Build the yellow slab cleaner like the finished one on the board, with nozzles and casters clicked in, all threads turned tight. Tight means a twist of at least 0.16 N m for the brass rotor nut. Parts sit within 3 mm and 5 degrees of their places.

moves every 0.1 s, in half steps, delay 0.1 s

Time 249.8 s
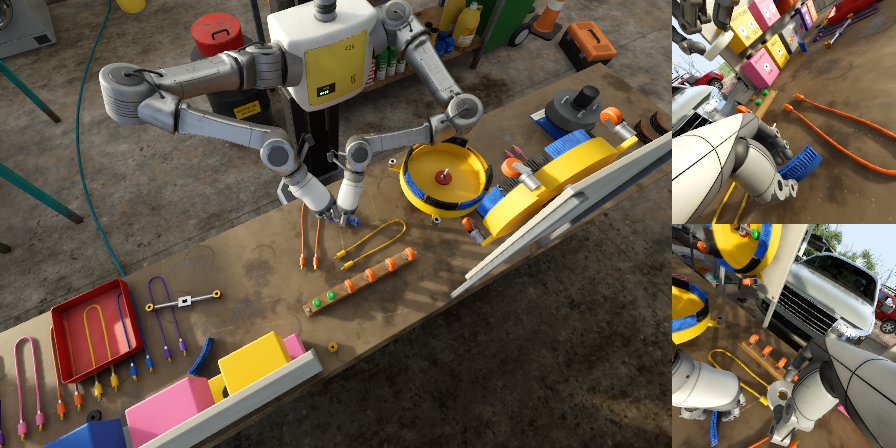C563 R490700366512599511569500428023t515523622i517576624m507549568r489546561e381630399 L503743385500600500522500598029t515472634i526427635m507427635r489456571e592687443

L500498502498502500500t501496500i500505500m500505500
hold
Lt501496500i500505500m500505500
Lt501497500i500505500m500505500
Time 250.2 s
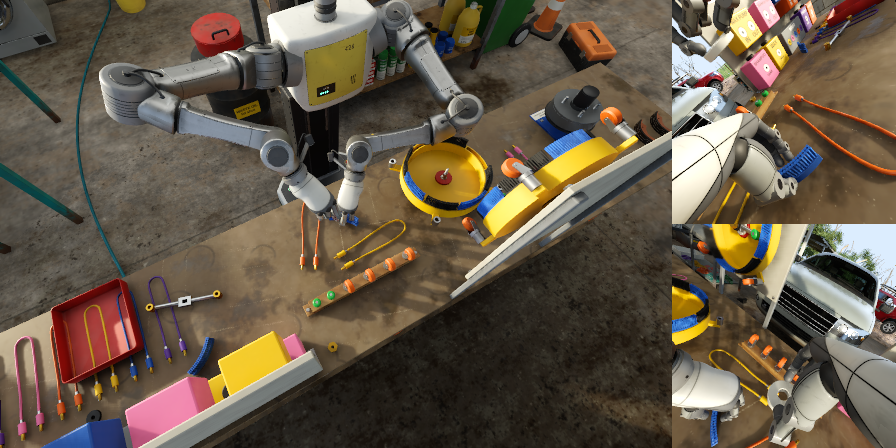C563 R490700366512599511569500428023t515523622i517576624m507548571r489545562e381630399 L503743385500600499523501597022t515469634i526431635m507431635r489456571e592687443

Lt500497500i500505500m500505500
Lt500497500i500505500m500505500
Lt501497500i500505500m500505500
Lt501496500i500505500m500505500
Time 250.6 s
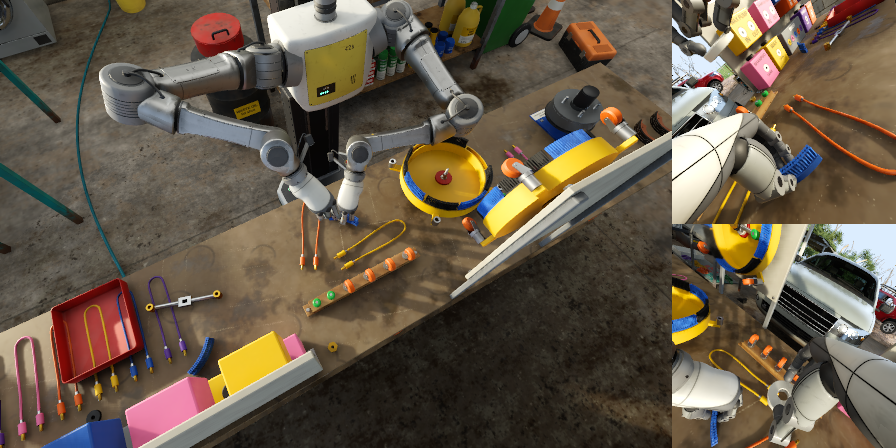C563 R490700366512599511569500428023t515523622i517576624m507548571r489545562e381630399 L503743385500600499523501597012t516465634i526437636m507436635r489456571e592688443

Li500506500m500505500
Lt500501500i499501500m500501500
Lt501492498i498504498m499503498
Lt502484495i498506497m499506497r500500497
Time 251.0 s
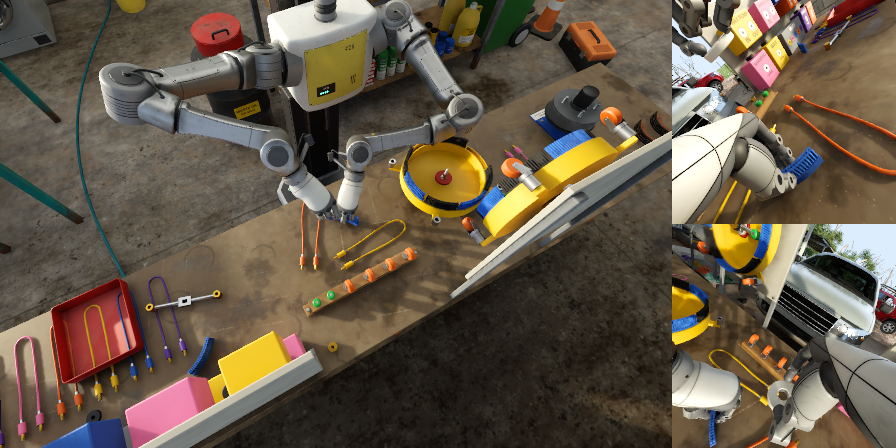C563 R490700366512599511569500428023t515523622i517576624m507548571r489545562e381630399 L503743385500600499523501597008t516465635i526441636m507440636r489456571e592687443

Lt502479492i498509496m499508495
Lt502481493r500500497
L500494504t502481493i498511496m499510495r500500497
L500490504t501482494r500500497
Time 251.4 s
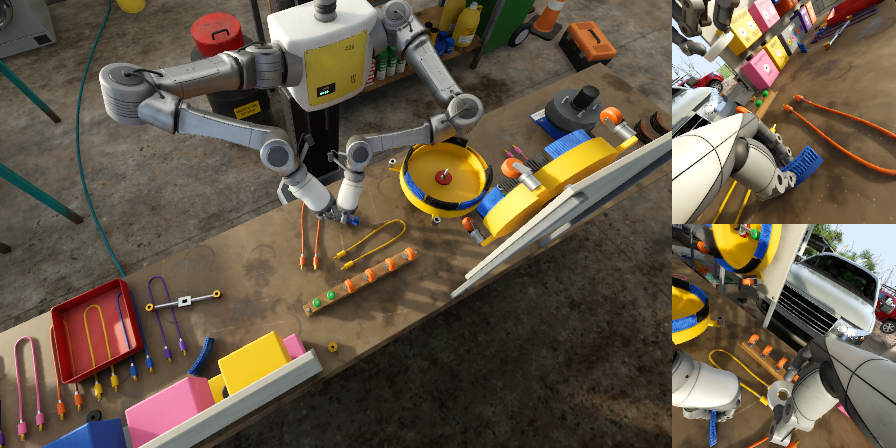C563 R490700366512599511569500428023t515523622i517576624m507548571r489545562e381630399 L503743385500600499523501597005t517462634i526441636m507441635r490456568e592688443

L500486502t501481494r500500497
L502482502t501481493r500499497
L502476502t501481493m500509496r500499497
L502468502t501481493r500499497
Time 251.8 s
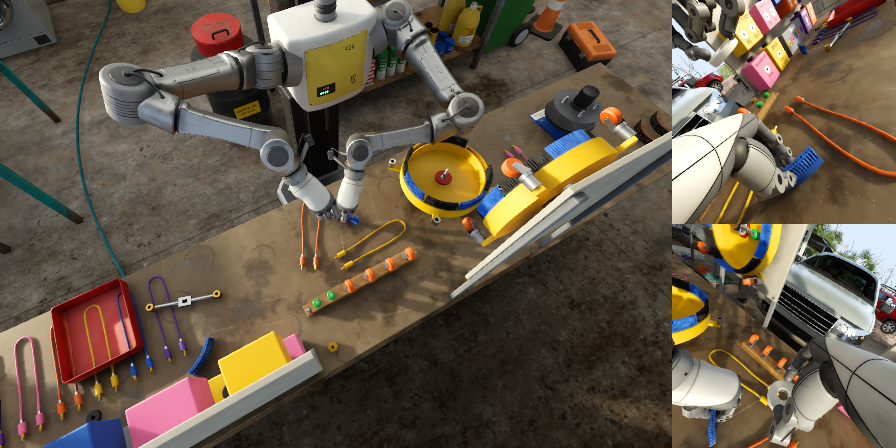C563 R490700366512599511569500428023t515523622i517576624m507548571r489545562e381630399 L503741385500600499523501597005t516462634i526442636m507441635r490456564e592686443

L505456506500504500500t501481493m499509496
L509444509500508500500t501481493r499499498
L524430515500512500500t501481493e532440513
L541418522500516500500t501481493r500498499
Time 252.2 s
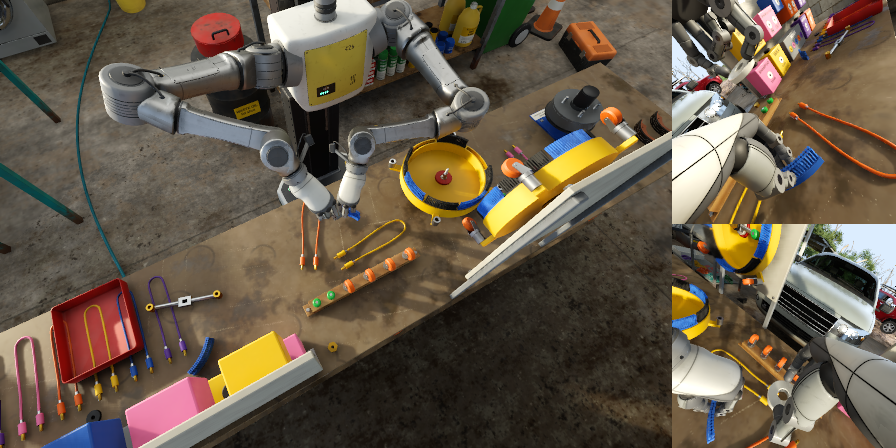C563 R490701366512599511569500428023t515523622i517576624m507548571r489545562e381630399 L504732385500600499525501597005t516462634i526442636m507441635r489455561e594680443

L564416531500518500500t501481493
L583424539502520500500t501481493
L600436547502520500500t501481493
L606450551502520500500t501481493
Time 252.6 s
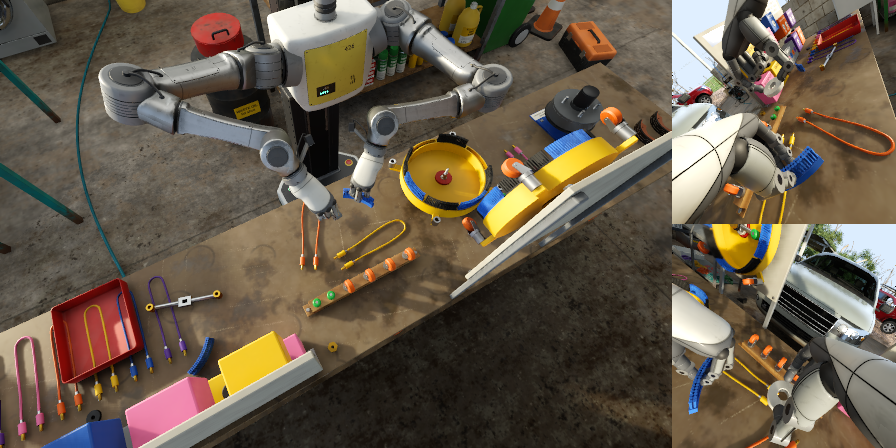C563 R490701366512599511569500428023t515523622i517576624m507548571r489545562e381630399 L516716391500600499538501593005t516462634i526442636m506441635r489453560e608666452

L608462552500520500500t501481493
L611472554500522500500t501481493e571458617
L613478556502522500500t501481493e562458622
L615482556502520500500t500481493
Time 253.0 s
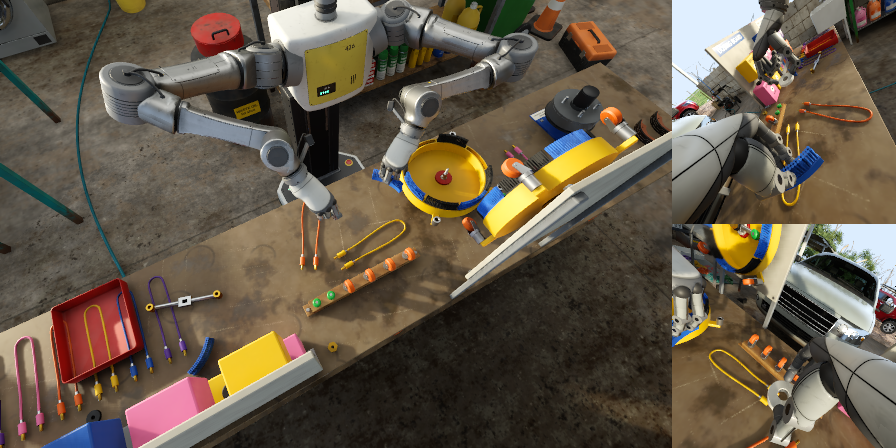C563 R490701366512599511569500428023t515523622i517576624m507548571r489545562e381630399 L539707401500600499551501586005t516462634i526442636m506441635r489453560e625657475

L615486554502520500500t500481493
L615488554502520500500t500481493
L617492554502520500500t500481493
L617494556502520500500t500481493
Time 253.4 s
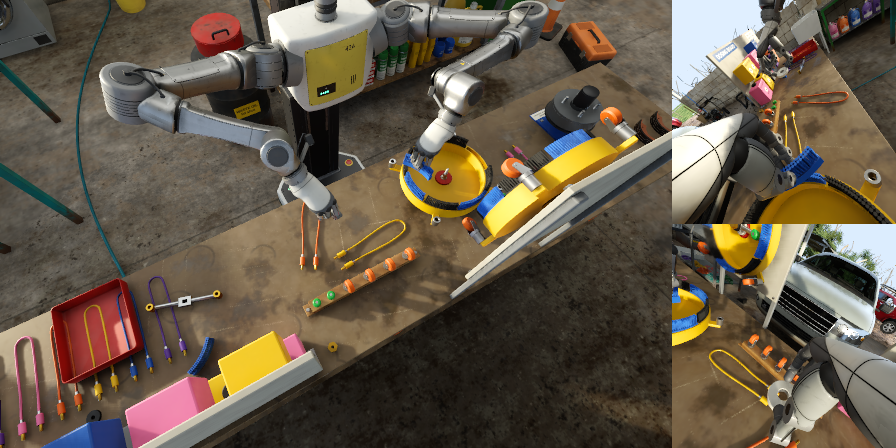C563 R490700366512599511569500428023t515523622i517576624m507548571r489545562e381630399 L563704412500600499564501577005t516462634i526442636m506441635r489453560e635651501

L615496556502520500500t500481493
L615498556502520500500t500481493
L615502554502520500500t500481493e499494564
L615504554502520500500t500481493
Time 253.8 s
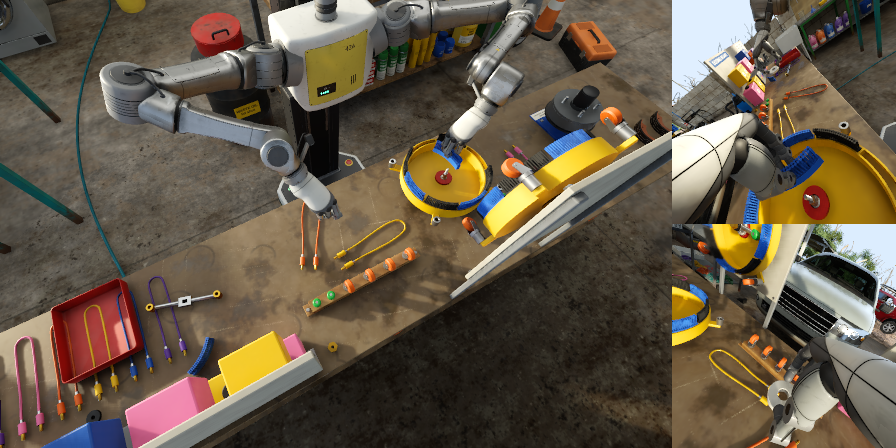C563 R490700366512599511569500428023t515523622i517576624m507548571r489545562e381630399 L588703423499600499574501567005t516462634i526442636m506441635r489453560e637650521

L606506551502520500500t500481493
L598510548502518498500t500481493
L581518539502516498500t500481493
L564524531502512500500t500481493
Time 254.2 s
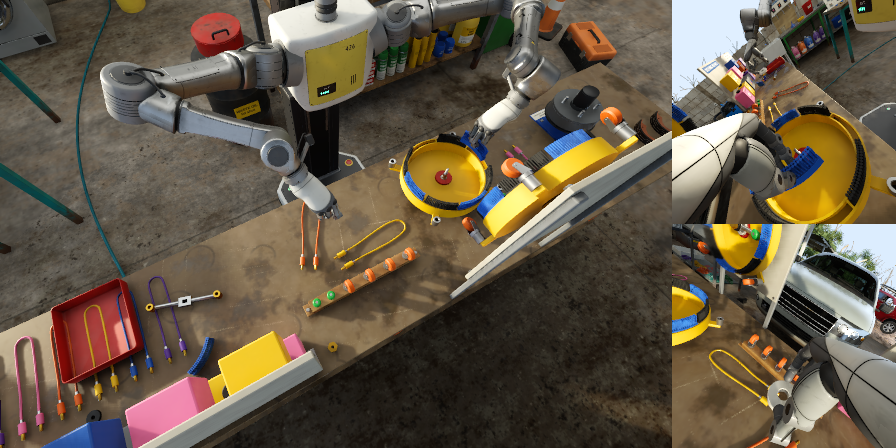C563 R490700366512599511569500428023t515523622i517576624m507548571r489545562e381630399 L611705433499600499583501555005t516462634i526442636m506441635r489453560e636650532

L540528520502508500500t500481493
L519526510502506498500t499481493
L505516506t499481493
Lt499481493
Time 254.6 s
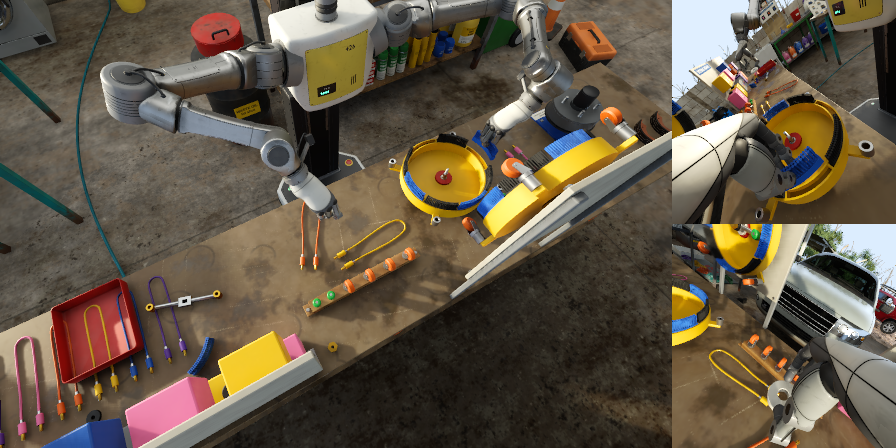C563 R490700366512599511569500428023t515523622i517576624m507548571r489545562e381630399 L620710437499600499587501549005t516462634i526442636m506441635r489453560e637652533

Lt499481493
Lt499481493
Lt499481493
Lt499481493
Lt499481493
L498500500t499481493
Lt499481493
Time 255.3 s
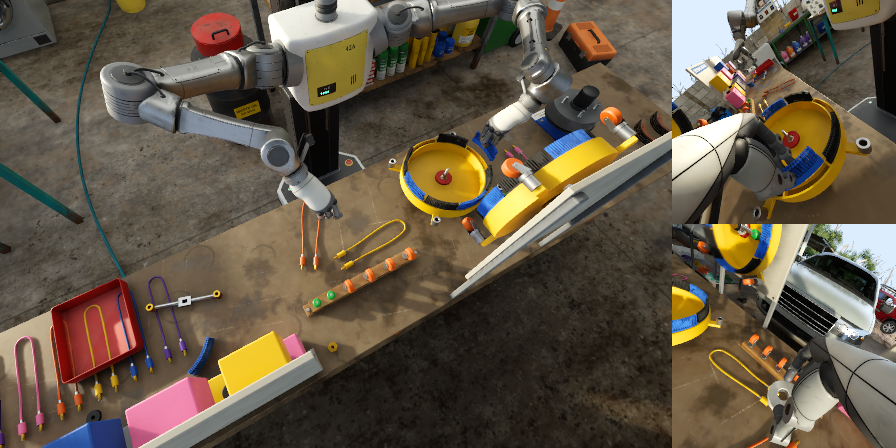C563 R490700366512599511569500428023t515523622i517576624m507548571r489545562e381630399 L621711438500600500587500549005t516462634i526442636m506441635r489453560e637652533

Lt499481493
Lt499481493
Lt499481493
R507494507 L492502501501500492500t499481493
R522486516 L484510498502500478500t498481493
R543486525502500498500 L480518498501500470500t498481493e499488492
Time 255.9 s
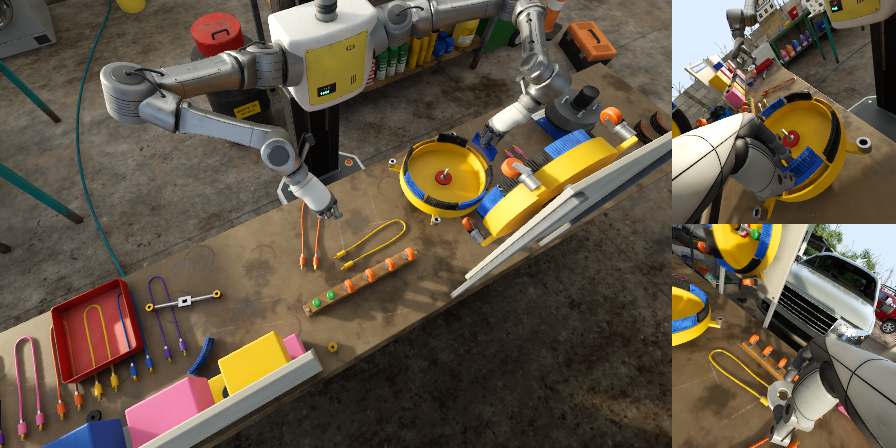C563 R491700366512599511569500428023t515523622i517576624m507548571r489545562e382630399 L620712438502600500587498549005t516462634i526442636m506441635r489453560e637652533

R564492537 L482522498501500472500t498481493
R584498549502500496500 L488524499502500480500t498481493
R597502556502500496500r500500501e591486450 L494524501t498481493
R601504559504498496500t502506499i501493498e603488450 L498520502t498481493
